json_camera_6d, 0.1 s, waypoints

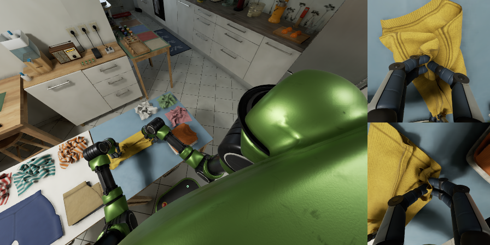R -215 118 859, 0 53 85, 95 25 -16, 0, tips 0 -7 142, 12 8 144, -12 7 144. L -426 196 803, 0 53 85, -18 -83 52, 0, tips 0 6 142, 12 -7 144, -12 -7 144. Base. Camera 1637, 0 -53 -85
{"right": {"position": [-0.215, 0.118, 0.859], "rotation": [0.298, -0.810, 0.505, 0.955, 0.253, -0.158], "gripper": 0.000, "thumb": [0.000, -0.007, 0.142], "index": [0.012, 0.008, 0.144], "middle": [-0.012, 0.007, 0.144]}, "left": {"position": [-0.426, 0.196, 0.803], "rotation": [-0.983, 0.156, -0.097, -0.184, -0.835, 0.519], "gripper": 0.000, "thumb": [0.000, 0.006, 0.142], "index": [0.012, -0.007, 0.144], "middle": [-0.012, -0.007, 0.144]}, "base": [0.000, 0.000, 0.000]}

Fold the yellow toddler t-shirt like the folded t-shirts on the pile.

{"right": {"position": [-0.217, 0.118, 0.859], "rotation": [0.294, -0.811, 0.506, 0.956, 0.252, -0.151], "gripper": 0.000, "thumb": [0.000, 0.008, 0.134], "index": [0.012, -0.005, 0.138], "middle": [-0.012, -0.006, 0.138]}, "left": {"position": [-0.426, 0.197, 0.803], "rotation": [-0.983, 0.157, -0.097, -0.184, -0.835, 0.519], "gripper": 0.000, "thumb": [0.000, -0.010, 0.134], "index": [0.012, 0.007, 0.138], "middle": [-0.012, 0.006, 0.138]}, "base": [0.000, 0.000, 0.000]}
